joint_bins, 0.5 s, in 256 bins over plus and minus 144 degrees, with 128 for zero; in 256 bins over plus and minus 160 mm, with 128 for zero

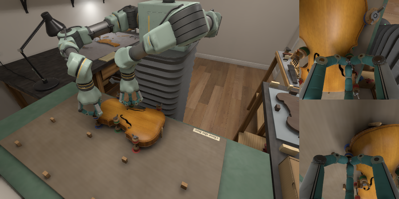R joints 80 27 -89 89 -132 104 76, 535 -125 915, 0 0 -100, -70 72 0, 8, tips 0 -12 132, 8 7 132, -10 9 129. L joints 102 4 -121 109 -106 67 -58, 390 -23 915, 0 0 -100, -78 -62 0, 8, tips 0 12 132, 8 -7 133, -11 -8 129. Torso joints 414. Base. Camera 850 332 1392, -69 -37 -62, -47 88 0

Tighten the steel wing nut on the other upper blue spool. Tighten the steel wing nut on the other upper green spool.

123 127 137 128 119 137 176 0 128 126 130 130 131 131 126 131 130 131 126 125 128 131 123 75 0 128 130 129 129 126 131 126 126 131 128 128 128 128
